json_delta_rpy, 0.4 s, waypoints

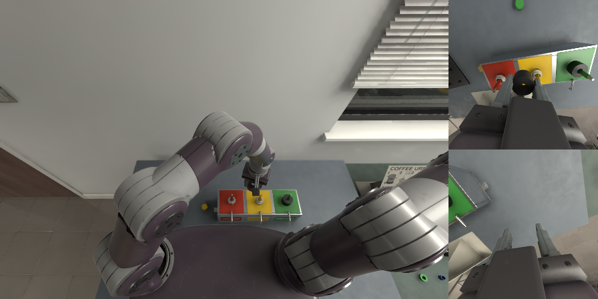R 178 -439 983, 1 -1 -100, -28 -96 0, 52. L 350 -118 1006, 0 1 -100, -34 -94 -1, 42. Base. Head 0 55. Camera 13 -4 1736, 57 0 -82, 0 -100 0

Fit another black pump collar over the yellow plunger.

{"right": {"position": {"x": 0.2, "y": 0.2, "z": 0.1}}, "left": {"position": {"x": -26.6, "y": -32.0, "z": -2.0}, "rotation": {"roll": -0.2, "pitch": 0.2, "yaw": 3.4}, "grip": 0.40}, "base": {"forward": 0.1, "left": 0.1, "turn_left": 0.0}, "head": {"pan": 0.2, "tilt": 0.1}}
